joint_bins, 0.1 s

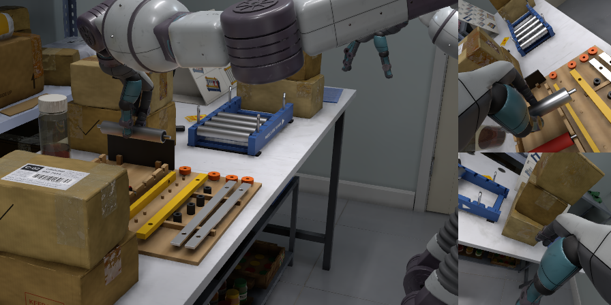R joints -19 22 52 138 44 -81 5, 305 -562 168, 0 0 -100, 94 -34 0, 119, tips 21 -14 152, 30 130 154, 6 130 155. L joints 85 45 -75 81 99 -72 -63, 744 228 158, 2 17 -99, 5 98 17, 12, tips 21 -36 153, 24 -80 155, 9 -56 79. Torso joints 516. Base. Camera 146 1513 617, 26 -90 -34, -96 -29 3

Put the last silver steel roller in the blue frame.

128 128 128 128 128 128 128 255 128 128 128 128 128 128 128 128 128 127 126 127 136 125 132 137 0 128 128 128 128 128 128 128 128 128 128 128 128 128
